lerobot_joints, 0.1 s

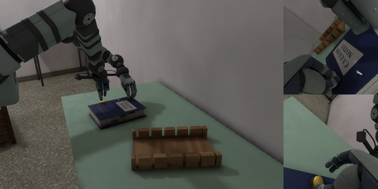R joints 119 -3 42 100 10 4 -45, 455 97 81, 0 0 -100, 50 86 0, 36, tips 13 15 105, 20 63 105, 5 64 105, -8 34 55. L joints 98 10 8 53 -52 -35 -59, 582 73 56, 3 -22 -97, -8 97 -22, 0, tips 11 -40 102, 18 -42 105, 3 -41 104, -10 -42 102. Torso joints 673. Base. Camera 171 -893 488, 41 83 -37, 89 -46 -4
{"right_j1.pos": 119.2, "right_j2.pos": -2.8, "right_j3.pos": 42.3, "right_j4.pos": 100.2, "right_j5.pos": 10.5, "right_j6.pos": 4.1, "right_j7.pos": -45.2, "right_grip.pos": 44, "right_thumb_x.pos": 12.6, "right_thumb_y.pos": 15.1, "right_thumb_z.pos": 104.7, "right_index_x.pos": 20.0, "right_index_y.pos": 63.2, "right_index_z.pos": 105.2, "right_middle_x.pos": 5.1, "right_middle_y.pos": 63.7, "right_middle_z.pos": 105.3, "right_ring_x.pos": -8.2, "right_ring_y.pos": 33.9, "right_ring_z.pos": 55.3, "left_j1.pos": 98.5, "left_j2.pos": 9.7, "left_j3.pos": 8.1, "left_j4.pos": 53.1, "left_j5.pos": -52.3, "left_j6.pos": -35.0, "left_j7.pos": -58.6, "left_grip.pos": 0, "left_thumb_x.pos": 11.3, "left_thumb_y.pos": -40.2, "left_thumb_z.pos": 102.2, "left_index_x.pos": 17.9, "left_index_y.pos": -42.4, "left_index_z.pos": 105.5, "left_middle_x.pos": 2.9, "left_middle_y.pos": -40.9, "left_middle_z.pos": 104.0, "left_ring_x.pos": -10.4, "left_ring_y.pos": -42.3, "left_ring_z.pos": 102.4, "t1.pos": 673.4, "forward.pos": 0.0, "left.pos": 0.0, "turn_left.pos": 0.0}

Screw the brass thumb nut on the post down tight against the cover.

{"right_j1.pos": 118.1, "right_j2.pos": -2.1, "right_j3.pos": 40.5, "right_j4.pos": 97.1, "right_j5.pos": 5.4, "right_j6.pos": -2.7, "right_j7.pos": -54.2, "right_grip.pos": 45, "right_thumb_x.pos": 12.8, "right_thumb_y.pos": 14.8, "right_thumb_z.pos": 104.7, "right_index_x.pos": 20.0, "right_index_y.pos": 63.3, "right_index_z.pos": 105.2, "right_middle_x.pos": 5.1, "right_middle_y.pos": 63.1, "right_middle_z.pos": 105.5, "right_ring_x.pos": -8.2, "right_ring_y.pos": 34.1, "right_ring_z.pos": 56.0, "left_j1.pos": 96.4, "left_j2.pos": 9.6, "left_j3.pos": 8.2, "left_j4.pos": 51.4, "left_j5.pos": -51.3, "left_j6.pos": -35.4, "left_j7.pos": -58.9, "left_grip.pos": 0, "left_thumb_x.pos": 13.9, "left_thumb_y.pos": -47.6, "left_thumb_z.pos": 98.9, "left_index_x.pos": 16.6, "left_index_y.pos": -32.9, "left_index_z.pos": 101.5, "left_middle_x.pos": 3.4, "left_middle_y.pos": -38.0, "left_middle_z.pos": 103.5, "left_ring_x.pos": -10.4, "left_ring_y.pos": -43.0, "left_ring_z.pos": 102.4, "t1.pos": 672.5, "forward.pos": 0.0, "left.pos": -0.1, "turn_left.pos": 0.0}
